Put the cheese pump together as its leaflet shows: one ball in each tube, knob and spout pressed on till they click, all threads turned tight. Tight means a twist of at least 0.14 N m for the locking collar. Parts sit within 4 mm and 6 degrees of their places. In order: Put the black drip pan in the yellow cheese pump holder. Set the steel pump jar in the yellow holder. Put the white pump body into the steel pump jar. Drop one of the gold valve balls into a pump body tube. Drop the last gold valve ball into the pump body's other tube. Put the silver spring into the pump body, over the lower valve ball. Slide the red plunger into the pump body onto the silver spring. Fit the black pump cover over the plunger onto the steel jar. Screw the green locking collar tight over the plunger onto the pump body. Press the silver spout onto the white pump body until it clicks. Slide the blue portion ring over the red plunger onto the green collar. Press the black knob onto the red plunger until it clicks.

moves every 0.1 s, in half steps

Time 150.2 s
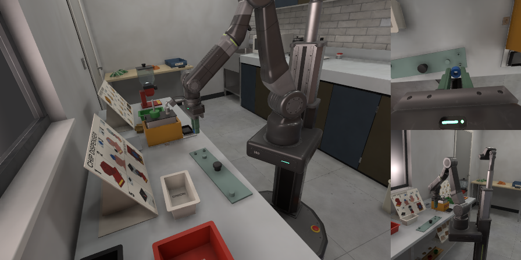C528 R486604455500600499465501594022e550478448

R426454568
R426454568
R428454569
R428456569
R426454568
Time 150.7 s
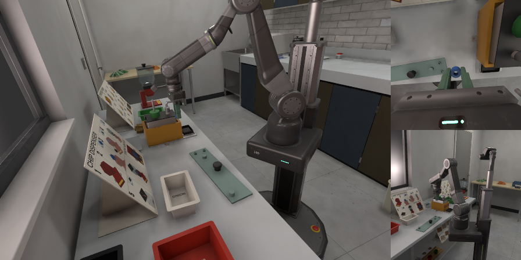C528 R466592474500600500465500594022e542481455

R426454568
R428454569
R428454569
R426454568
R428454569
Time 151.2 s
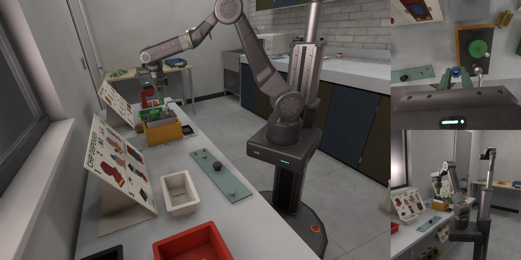C528 R446580492500600500465500594022e529488463

R432460564
R440466557
R457482541
R472496524
R487502512
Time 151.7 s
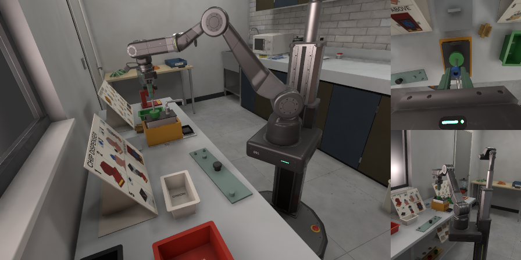C528 R433575504500600500465500594022e518497469

hold
hold
hold
R505510498
R506520496
R504524497
